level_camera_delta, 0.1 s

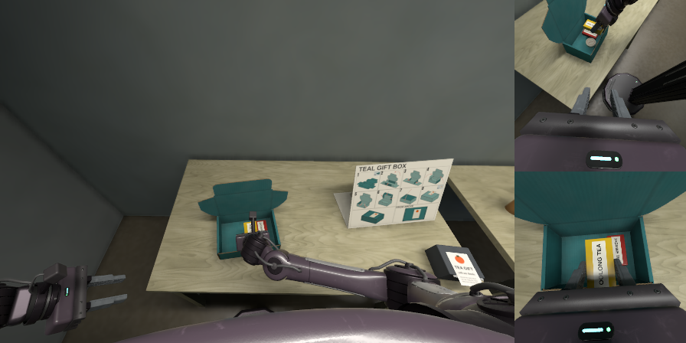R -21 742 301, -8 84 54, 99 0 14, 50. L -339 562 91, 57 77 28, 47 -3 -88, 38. Base. Camera 862, 0 77 64, 100 0 0

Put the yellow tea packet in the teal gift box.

R472500513500500500498 L501500500 B500500500
